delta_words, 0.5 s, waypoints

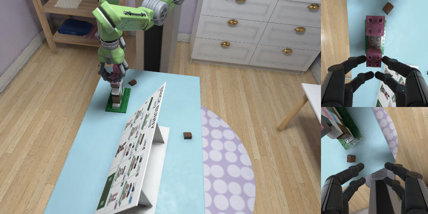R -184 626 888, 0 100 1, -85 0 53, 43, tips 18 -29 147, 18 30 147, -18 29 147, -18 -29 147. L -149 593 666, -2 100 0, 100 2 -5, 32, tips 18 23 146, 18 -25 146, -18 -8 142, -18 8 142. Base. Camera 1498, 5 75 66, 100 -7 0

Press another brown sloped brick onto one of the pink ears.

R right 35 down 31 near 22 cw 36t500500500i500501500m500500500r500501500 L right 58 up 42 away 11 tipnear 2 ccw 1 open 11t500506501i500496501m500480505r500519505 B500500500
